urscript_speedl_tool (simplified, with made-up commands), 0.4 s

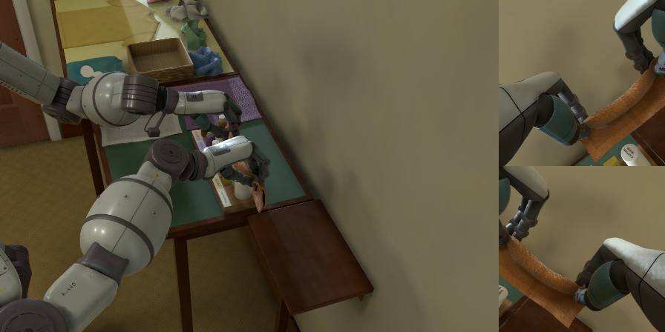R 39 898 935, 51 84 18, 74 -54 41, 1, tips 22 43 154, 30 65 156, 6 65 155. L -20 900 1103, 51 84 17, -84 53 -14, 2, tips 22 -43 154, 29 -66 155, 5 -66 156. Base. Camera 1134, 2 68 73, 100 -3 0

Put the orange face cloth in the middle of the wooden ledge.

right: speedl(in_tool([-0.171, 0.069, 0.066, -0.04, -0.01, -0.01]), a=5)
right: rq_move(255)
right: set_thumb([0.000, 0.000, 0.000])
right: set_index([0.000, 0.000, 0.000])
right: set_middle([0.000, 0.000, 0.000])
left: speedl(in_tool([0.141, -0.118, 0.067, 0.05, -0.03, 0.00]), a=5)
left: rq_move(255)
left: set_thumb([0.000, 0.000, 0.000])
left: set_index([0.000, 0.000, 0.000])
left: set_middle([0.000, 0.000, 0.000])
set_base([0.000, 0.000, 0.000])
